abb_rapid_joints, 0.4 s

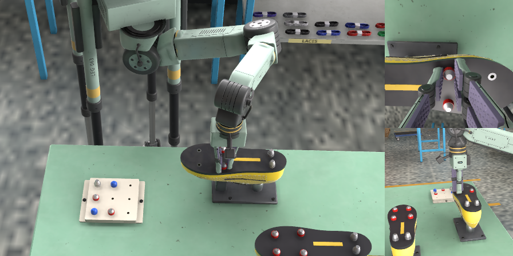R joints -63 108 70 100 68 106 -24, 681 77 156, 0 0 -100, -33 -95 0, 15. Torso joints 554. Base. Camera 1589 -390 1460, -61 25 -76, 34 94 4
MoveAbsJ [-63.1,107.6,70.0,100.1,68.1,105.6,-24.1], vmax, fine, tool0;
g_MoveTo 14.9;
Set_torso [554.0];
Set_base [0.0,0.0,0.0];

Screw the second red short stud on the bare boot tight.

MoveAbsJ [-63.0,107.3,70.1,100.3,68.5,105.7,25.0], vmax, fine, tool0;
g_MoveTo 8.4;
Set_torso [555.9];
Set_base [-0.1,-0.1,0.0];
